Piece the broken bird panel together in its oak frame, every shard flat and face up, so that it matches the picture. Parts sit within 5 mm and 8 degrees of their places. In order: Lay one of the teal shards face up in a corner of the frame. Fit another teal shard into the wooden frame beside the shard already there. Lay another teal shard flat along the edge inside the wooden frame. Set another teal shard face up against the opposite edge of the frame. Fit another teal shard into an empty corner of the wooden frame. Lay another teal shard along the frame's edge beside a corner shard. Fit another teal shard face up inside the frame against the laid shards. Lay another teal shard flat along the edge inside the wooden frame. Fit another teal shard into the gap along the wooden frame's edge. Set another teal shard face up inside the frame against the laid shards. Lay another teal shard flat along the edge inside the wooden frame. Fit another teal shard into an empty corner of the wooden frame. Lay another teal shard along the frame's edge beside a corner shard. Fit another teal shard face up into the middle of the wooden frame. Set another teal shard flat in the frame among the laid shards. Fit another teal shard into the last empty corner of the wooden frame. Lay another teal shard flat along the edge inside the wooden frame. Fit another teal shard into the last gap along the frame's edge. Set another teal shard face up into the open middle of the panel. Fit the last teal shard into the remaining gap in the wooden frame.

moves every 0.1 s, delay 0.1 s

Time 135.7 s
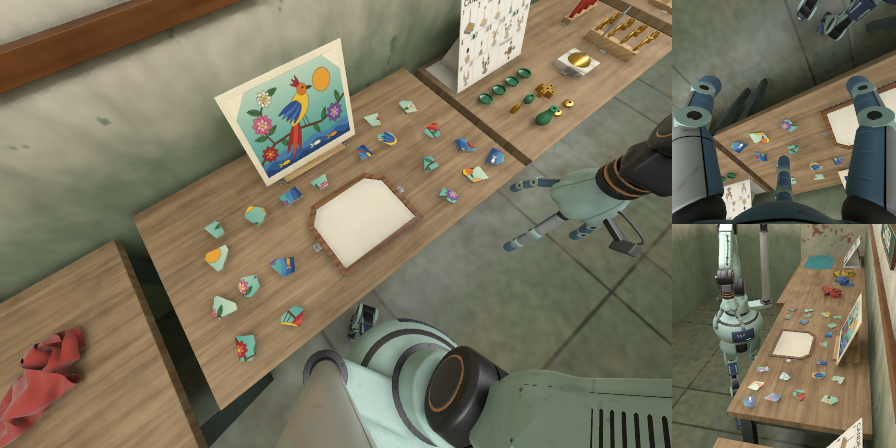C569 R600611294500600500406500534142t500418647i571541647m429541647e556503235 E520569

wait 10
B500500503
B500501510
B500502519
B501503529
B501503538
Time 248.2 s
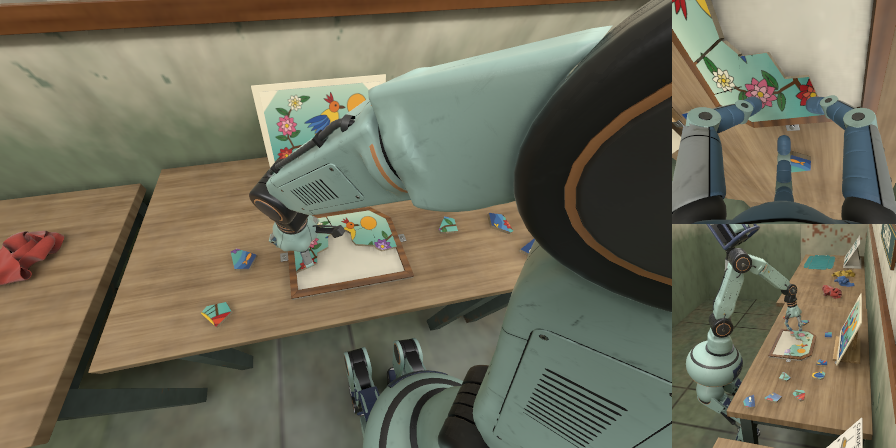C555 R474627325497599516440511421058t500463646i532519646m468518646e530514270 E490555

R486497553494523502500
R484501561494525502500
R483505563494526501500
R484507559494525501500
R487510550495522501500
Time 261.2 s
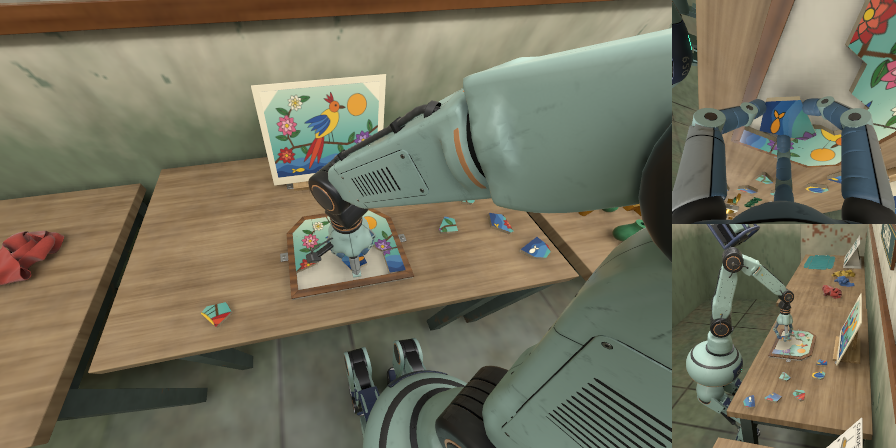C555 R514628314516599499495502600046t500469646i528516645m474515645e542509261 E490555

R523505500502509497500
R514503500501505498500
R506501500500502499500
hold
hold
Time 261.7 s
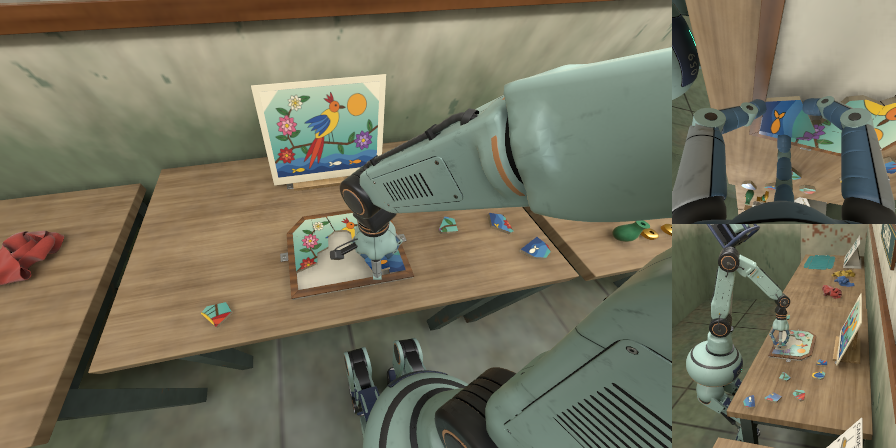C555 R523630313519598498507500600046t500469646i528516645m474515645e544509260 E490555

R499500500
hold
hold
R500501500
R500503500500501500500
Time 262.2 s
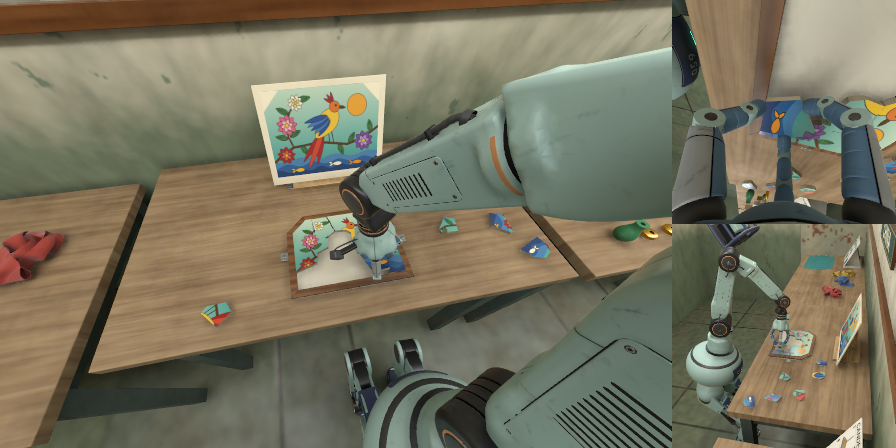C555 R523630313519598499507500600046t500469646i528516645m474515645e543509261 E490555

R500506500
R500509500
R500507500
R500504500500500501500t500515494i478488491m521490491
Rt500505498i492496498m507497498
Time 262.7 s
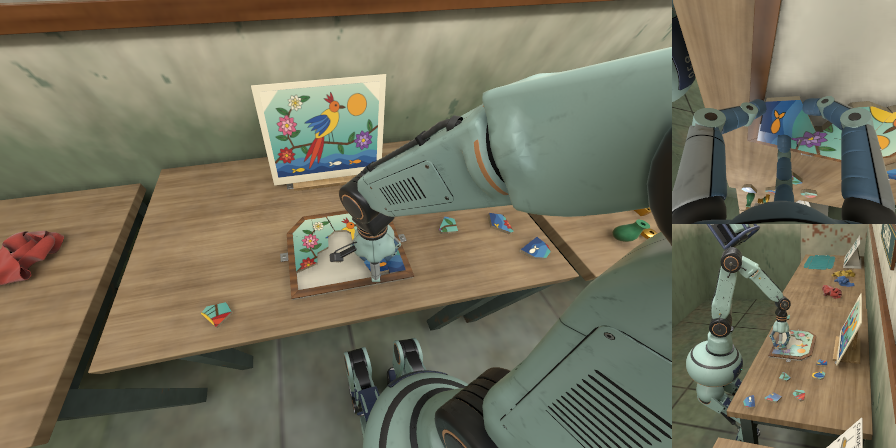C555 R523634313518598498508500600046t500469646i528516646m474515645e542510263 E490555

Rt500499500i501500500m499500500
Rt500497500i502501500m498501500
hold
hold
Rm498501500
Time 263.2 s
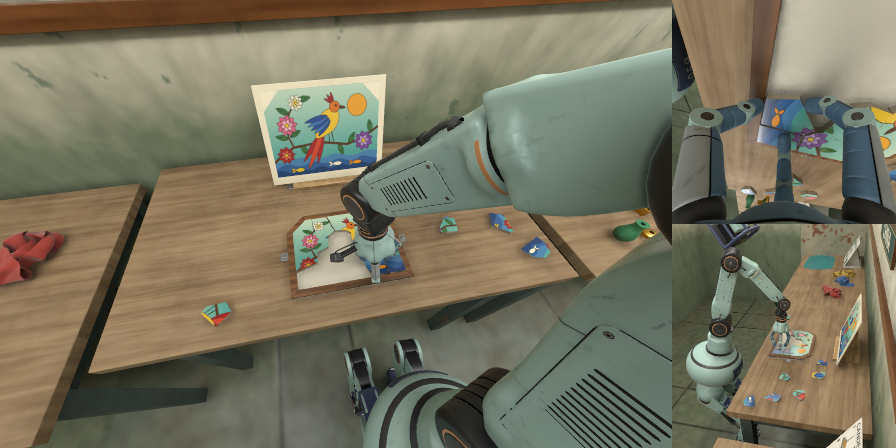C555 R523634313518598498508500600053t500466646i531517646m471517646e542510263 E490555

Rt500499500i500501500
Rt500498501i501501501m497501501
Rm498501501
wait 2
R502500500
R505500501
R505500501i501501500
R504500501
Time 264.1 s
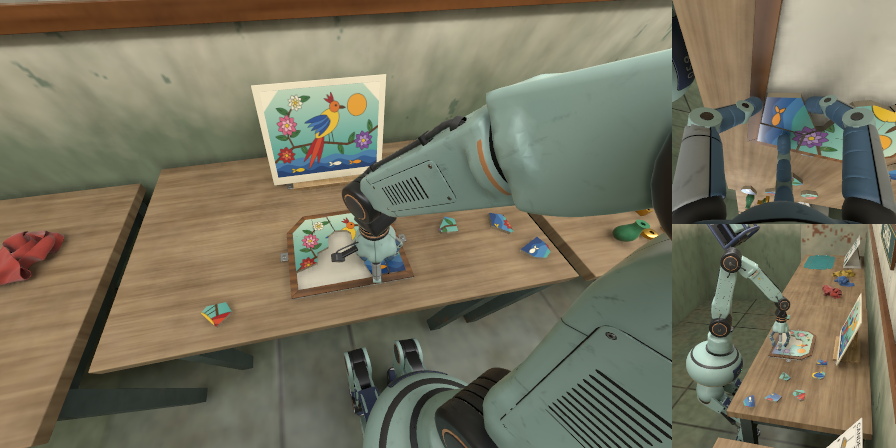C555 R524634314518598498507500600056t500464647i532518647m469518646e543510263 E490555

hold
R501500500
Ri499500499
hold
Ri499500500
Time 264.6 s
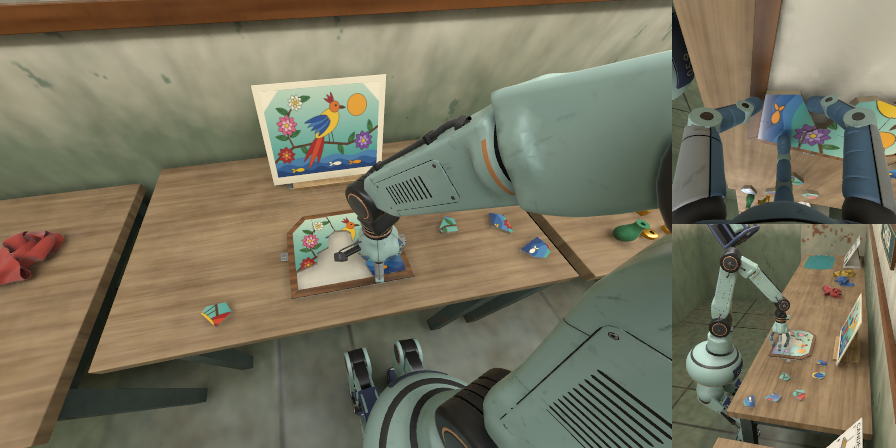C555 R525634314518598498508500600057t500464647i532518646m469518646e543509262 E490555

hold
R500499500
R499492500
R499486501t500497500i502501500m497502500
R502487506501502500500
R507491514501504501500
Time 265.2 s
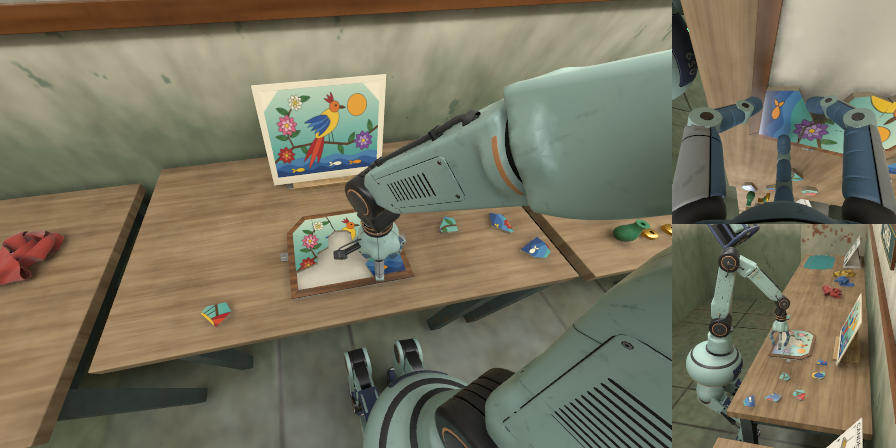C555 R525630314518598498508500600059t500462647i532519647m468519647e544509260 E490555

R513492527501506502500
R520493538501509502500
R525495548502512503500
R528498555503513504500
R529500557503514504500
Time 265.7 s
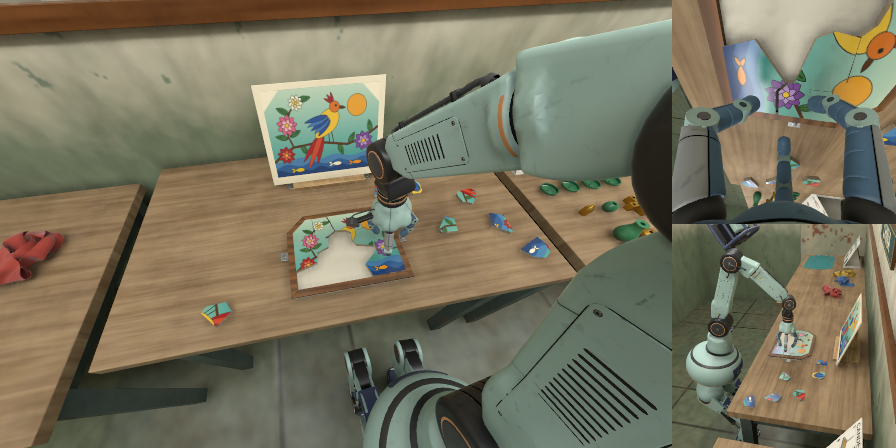C555 R534626334513599498524499597062t500461647i534520647m466520647e544512270 E490555

R529502557503514503500
R530503558502514503500
R530504557502514504500
R529506557502514504500
R527508554502513503500
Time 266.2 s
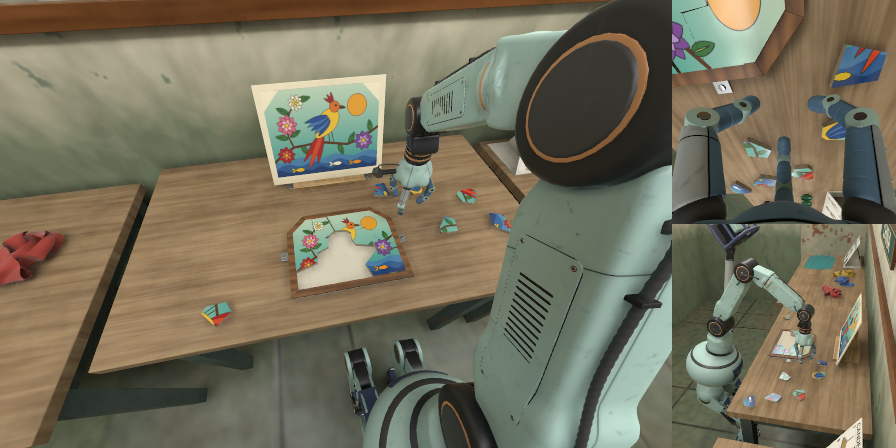C555 R550627365505600498549499587062t500461647i534520647m466520647e548524293 E490555

R523510544502511502500
R518511534502509502500
R511509523501505502500
R506506514501503501500
R502503506
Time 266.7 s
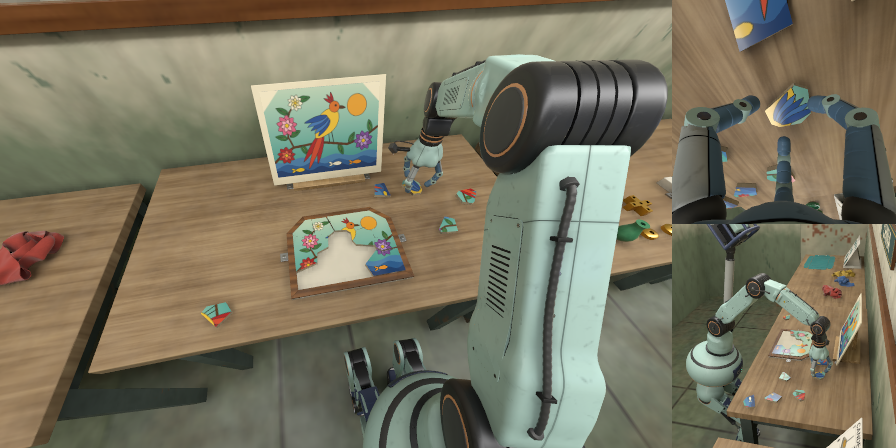C555 R560632384500600499563501578062t500461647i534520647m466520647e553536306 E490555

hold
hold
hold
hold
R500507500
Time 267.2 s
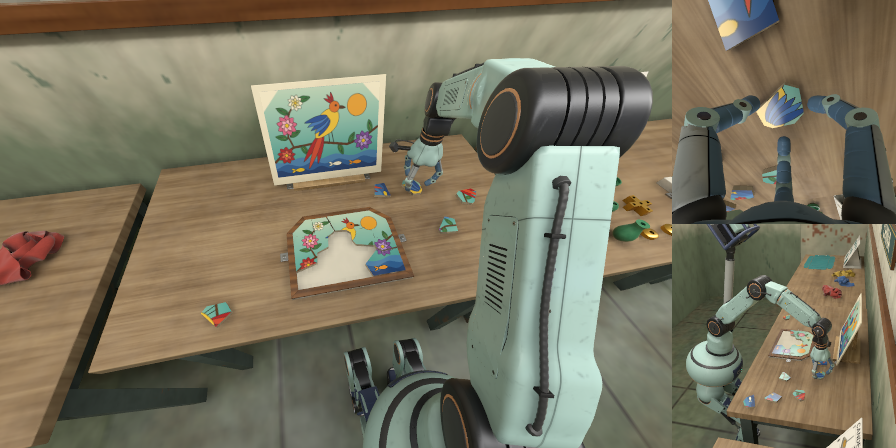C555 R560632385500600500563500577062t500461647i534520647m466520647e553536306 E490555

R500513500500500501500t500506500i495497500m505497500
R500513500t500502500i497498500m503498500
R500509500t500510498i487493497m513493497
R500505500t500505500i496497500m504498500
Ri497498501m503498501
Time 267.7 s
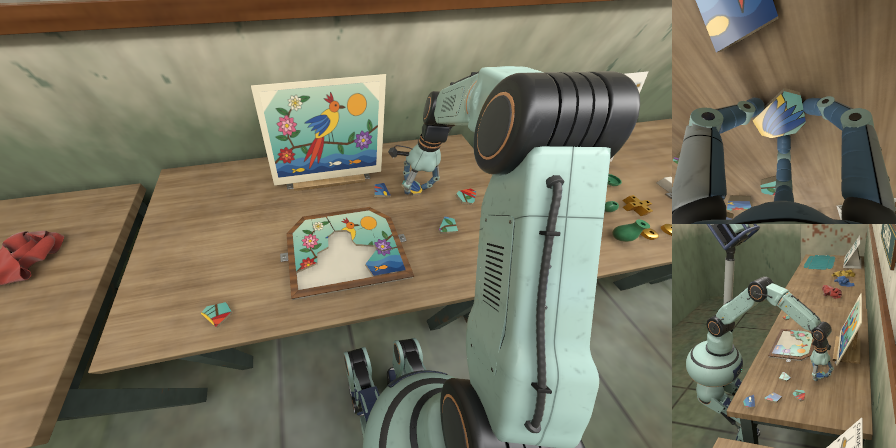C555 R560637385499600500563501577048t500467646i527516646m473516646e553538307 E490555

Rt500507498i491495497m508495497
Rt500516494i480488491m519488492
Rt500523490i472483484m528484485
hold
R500500500i474484486m527484486
R500491500
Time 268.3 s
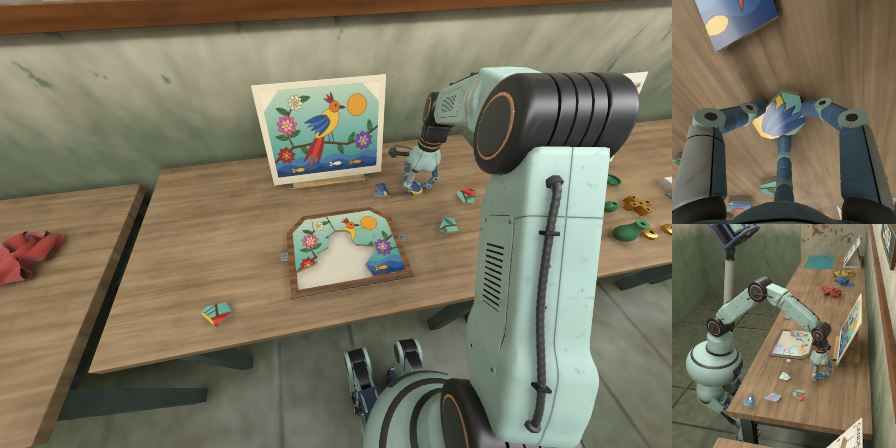C555 R560637385499600500563501577044t500469646i525515645m474516645e553538307 E490555

R499482499
R494483495500496500500
R487490490501491501500
R477492481502483502500
R468491472502476502500
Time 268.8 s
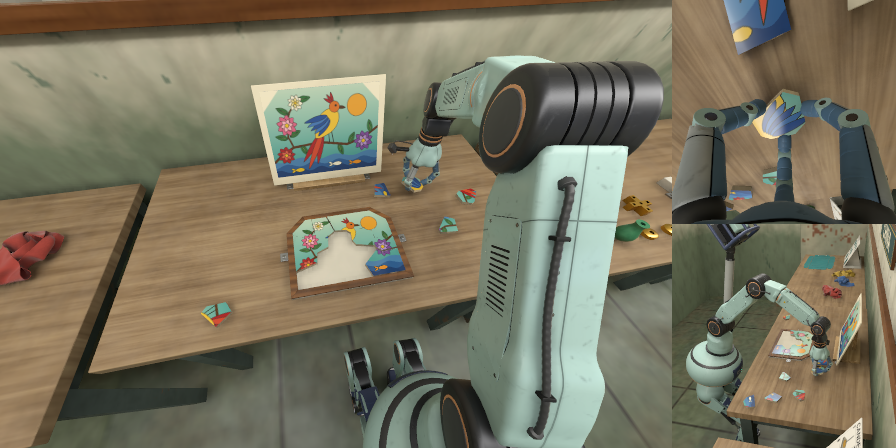C555 R556631382498600501556500583044t500469646i525515645m474516645e551531301 E490555

R459492463503470503500
R454494459504467503500m526483486
R452496458505465503500
R452497457505465503500
R451497457506465502500
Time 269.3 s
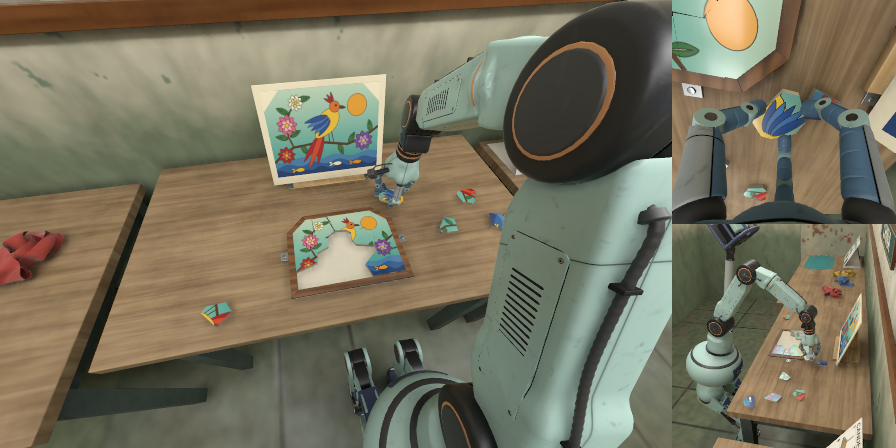C555 R532628361492599506498494600044t500469646i525515645m474516645e544518282 E490555

R452498458506465502500
R453500458507465501500
R454502460507467501500
R461504466506472501500i474485486m525482486
R470505474504478501500
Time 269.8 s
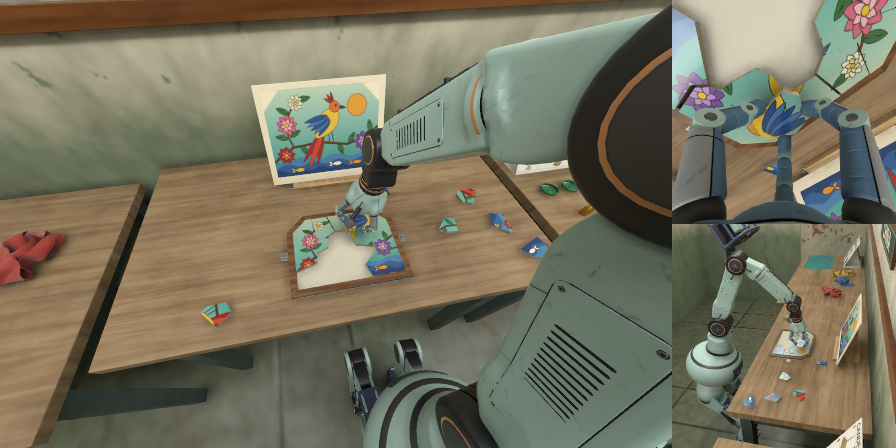C555 R507628339485598512440481578044t500469646i525515645m474516645e542511268 E490555

R480504484503486501500
R489503491502492501500
R495502495
hold
R500500500499500500500
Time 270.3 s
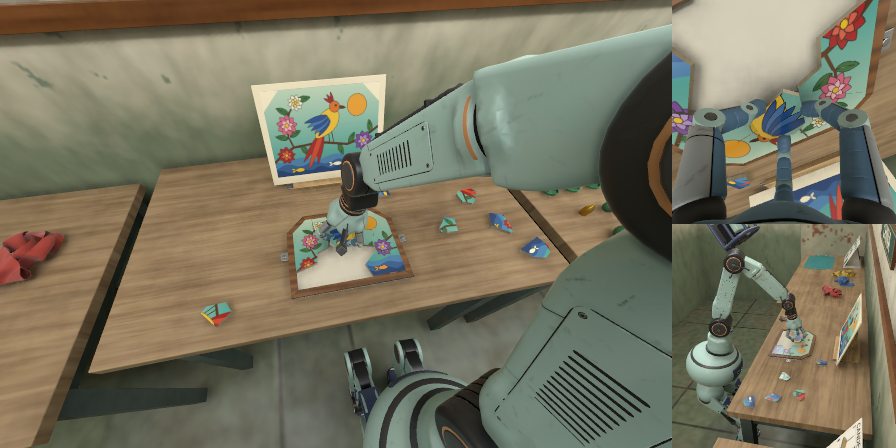C555 R499630332481597513426477563044t500469646i525515645m474515645e541511266 E490555

hold
hold
R500501501
R499503501
R499507501500500499500
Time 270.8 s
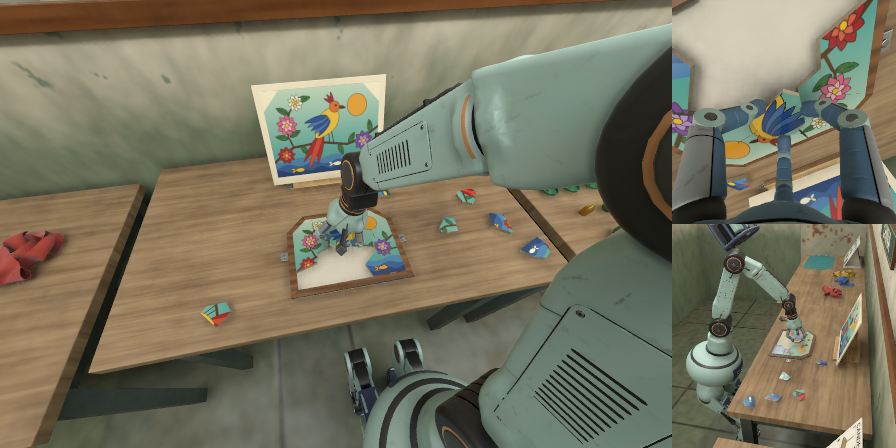C555 R499630332481597512426478564044t500469646i525515645m474515645e541511267 E490555

R500509500
R500507499i475484487
R500504500t500517494i481487491m520486491
Rt500506498i493496498m507495498
R500500500t500499500i501501500m499500500
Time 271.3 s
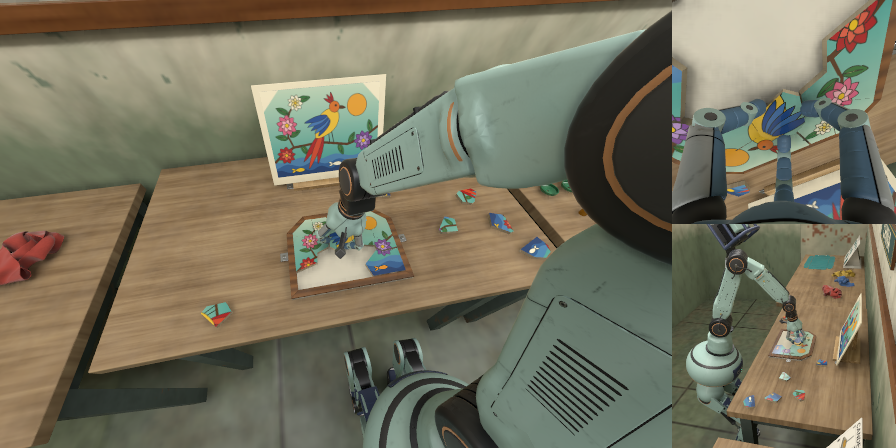C555 R499633332482598512426478564045t500468646i525515645m474515645e540512269 E490555

Rt500497500i502502500m497502500
hold
hold
Rt500501500
hold
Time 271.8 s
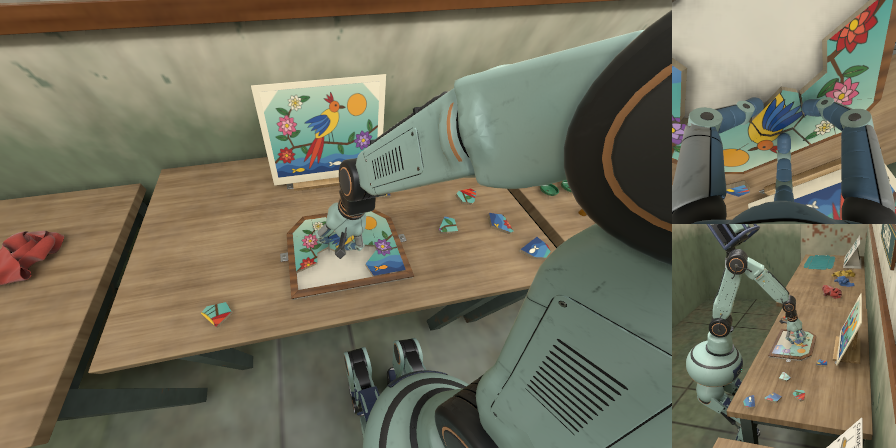C555 R499633332482598513426478564050t500466646i527517646m472516645e540512269 E490555

hold
R500494500m498501501
R500488500
R501491498499500497500t500499500i502501500
R502497495499500493500i503501500
R503500491498500488500i503501501m499500501
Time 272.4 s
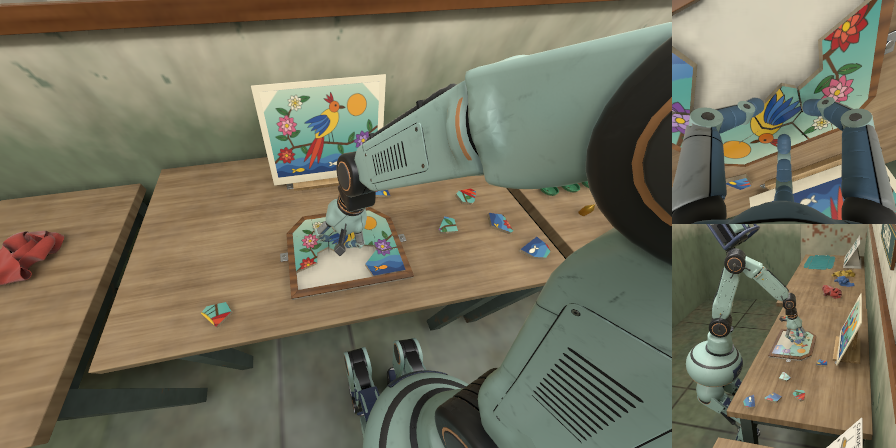C555 R499630331487598512425483564053t500465646i529517646m470517646e540511267 E490555

R505501488497501483500t500499501
R506501488497501482500
R505500490497501484500t500499500i501500500m499500500
R504500493498500489500
R503501496499500493500
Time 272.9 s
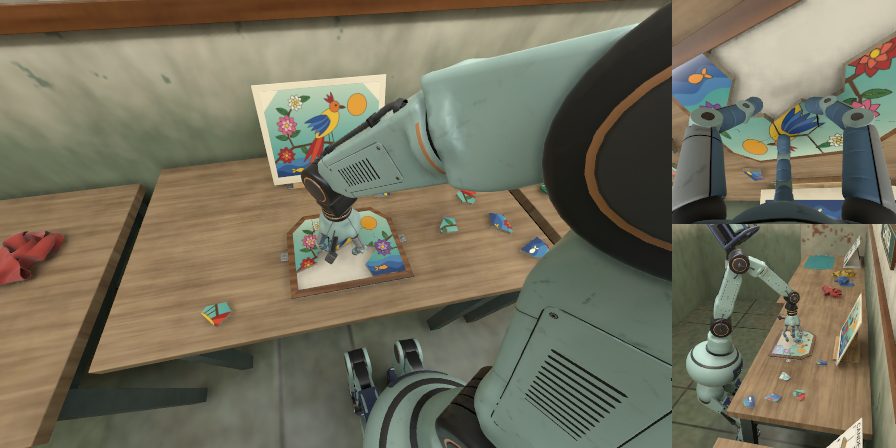C555 R503630325515599507424507565056t500464647i531518646m469518647e536513269 E490555

R501505498
R500508499
R500507500
R500504500
R500502502
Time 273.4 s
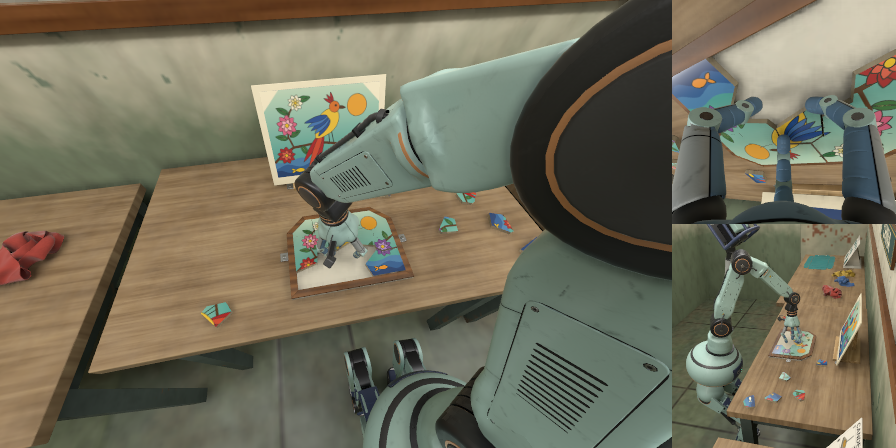C555 R503633325518598507425509565056t500464646i531518646m468518647e534514271 E490555

R500501504
R500500505
R500500504m500501500
hold
R500500501
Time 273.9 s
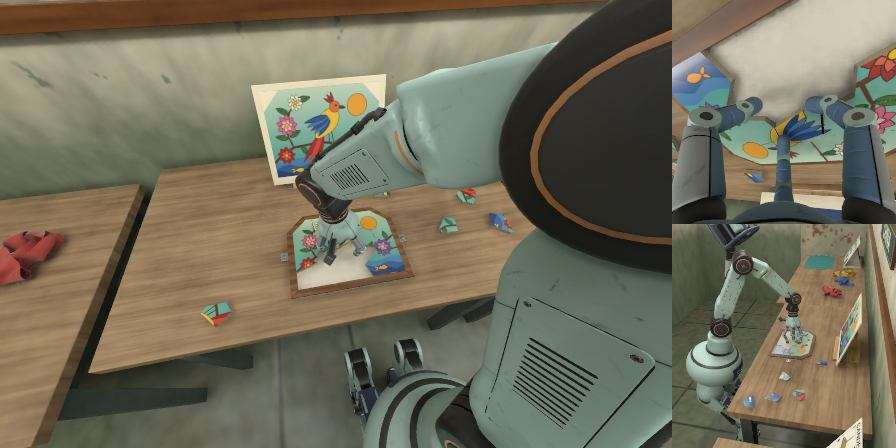C555 R503633327518598507425509565056t500464646i532518646m469518647e534514272 E490555

hold
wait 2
R500493499
R501486498t500501500i499500500m501499500
R507487500500503500500t500504499i494497499m506497499
R516491504501507501500t500501500i499500500m501500500
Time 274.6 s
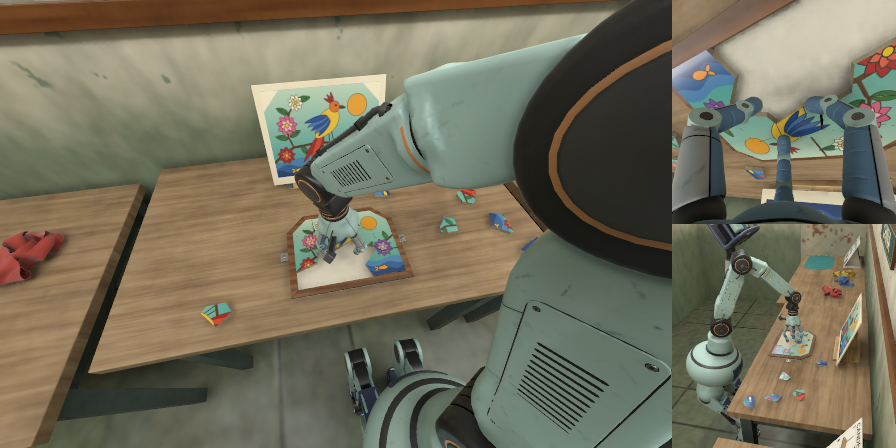C555 R504629326518598507425509565055t500464646i531518646m469518647e536513270 E490555

R528493508501512503500m499501500
R541492510501517504500
R552494513502521504500
R557498514502524504500
R561501515502526505500
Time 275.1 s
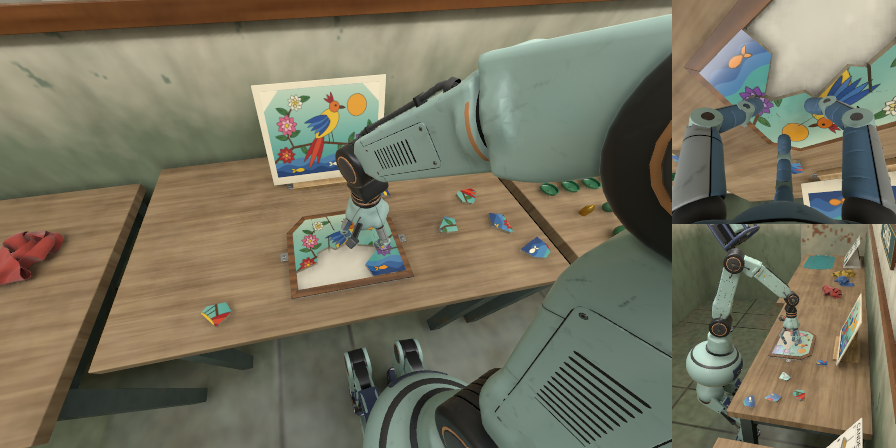C555 R524626332513599504447503585054t500465646i530518646m470518646e543510266 E490555

R561502515501526505500
R561502516501526504500
R561503516501525503500
R561506515500525503500
R557508514500524503500
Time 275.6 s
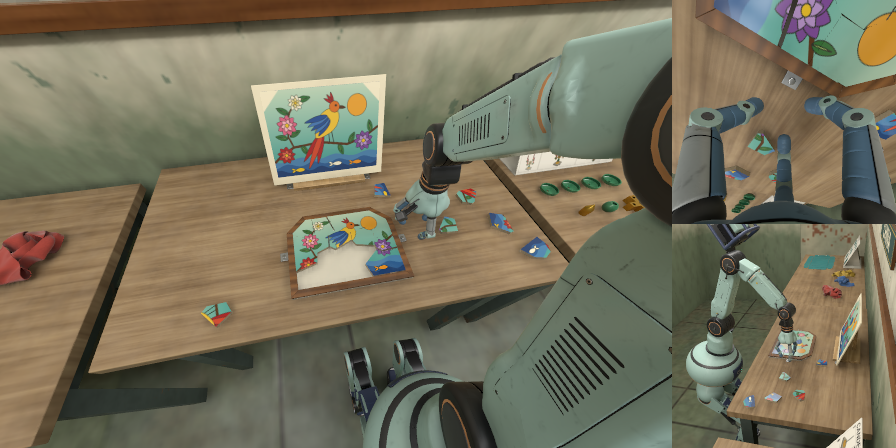C555 R557627340504600502493498600054t500465646i530518646m470518646e549512272 E490555

R549510512500521503500
R537511509499516502500
R523509506499510501500
R514506504500506500500
R506503502
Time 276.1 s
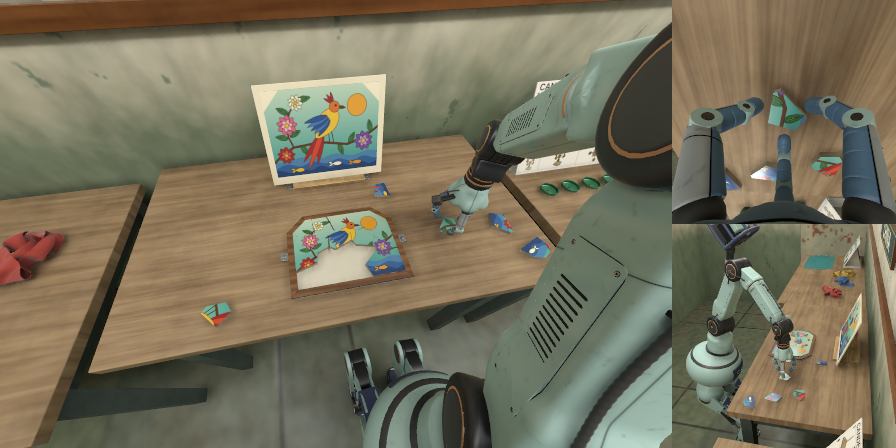C555 R578632345499600500524500597054t500465646i530518646m470518646e556517280 E490555

hold
hold
hold
R500500500
hold
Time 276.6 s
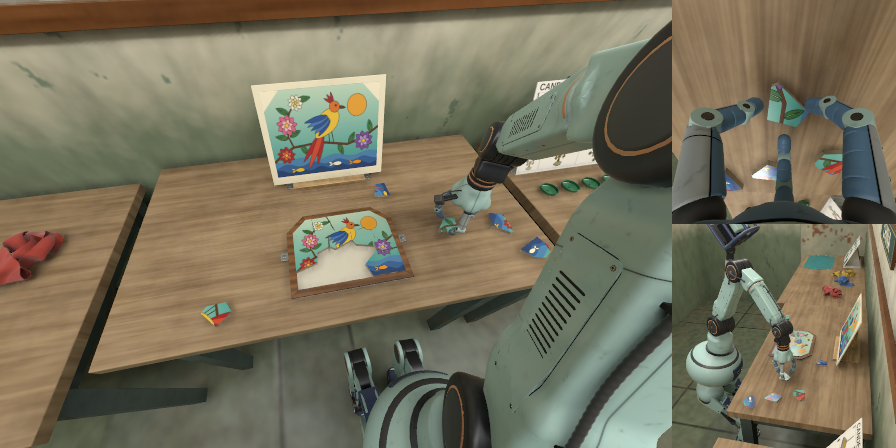C555 R579633345500600500525500597054t500465646i530518646m470518646e556517281 E490555

R500504500
R500510500
R500513500t500511500i491494500m509494500
R500511500t500505499i493496498m507496498
R500507500t500503500i497498500m503498500
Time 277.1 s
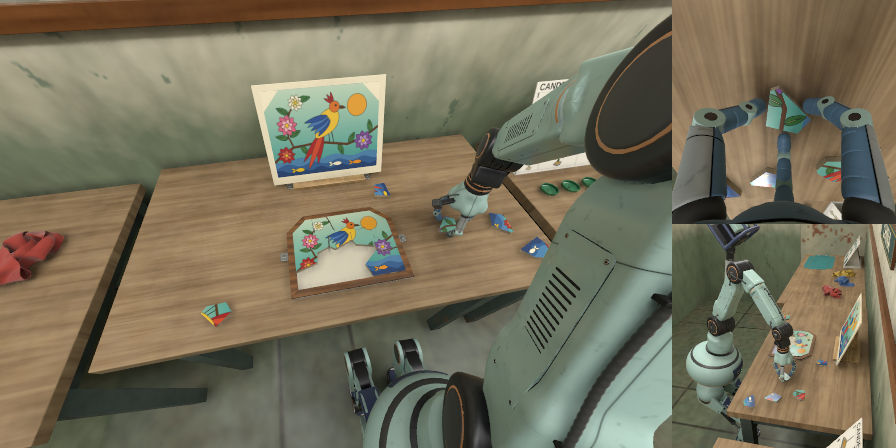C555 R579637345500600500525500597042t500472646i525514646m475514646e557518283 E490555

Rt500501500
Rt500510497i489494496m511494496
Rt500519493i478487490m522487490
Rt500523489i471484484m528484484
Rt500521490m527485485
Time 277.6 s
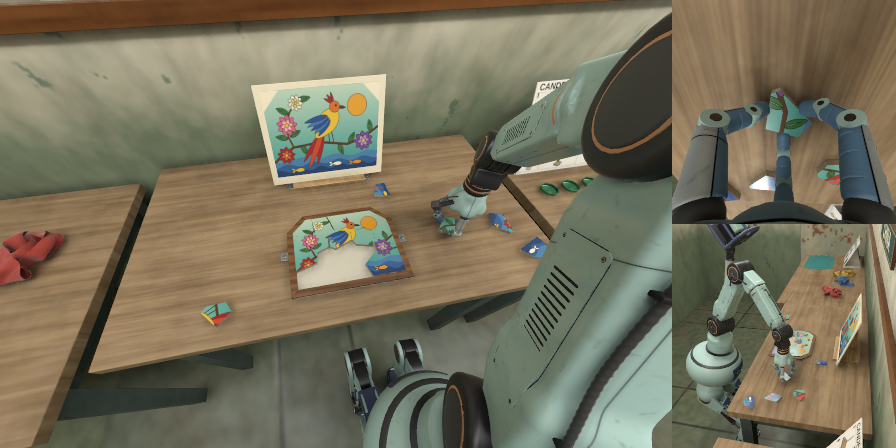C555 R579638345500600500525500597037t500474645i524513645m477512645e557518284 E490555

hold
R500495500
R500486500
R499483499500497500500
R495488498500493500500
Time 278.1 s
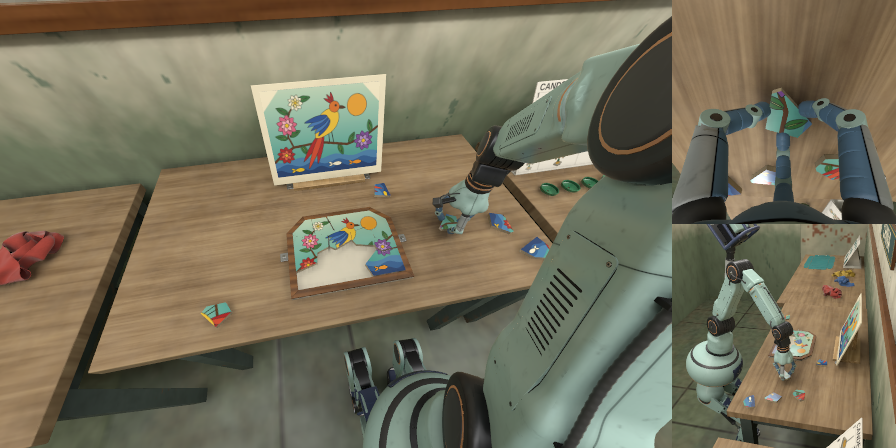C555 R579633345500600500523500597037t500475645i523514645m477512645e556517281 E490555

R490493497500487499500t500520491i473483484m528487485
R484495495500479498500
R479494493500472498500
R475494491499467498500
R473495490499464498500
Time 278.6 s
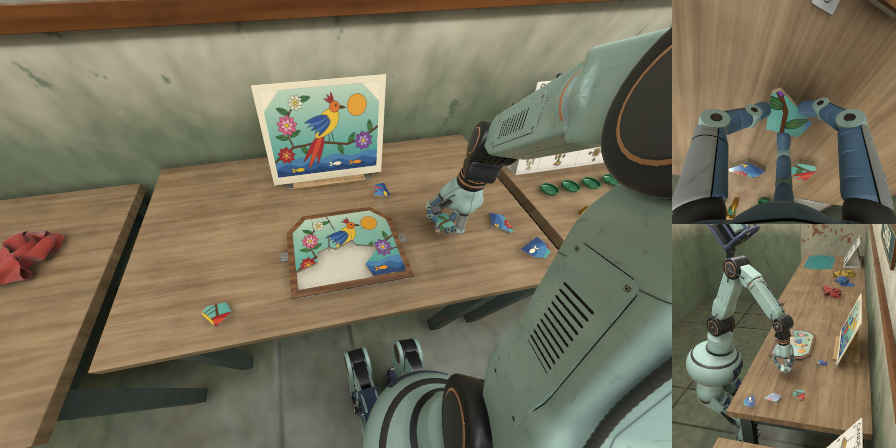C555 R570630342503600501480500598037t500475645i524513645m477513645e552514275 E490555

R472496490499463498500
R472497491498463497500
R472498491498463497500
R472498490498463497500
R473499490497463497500
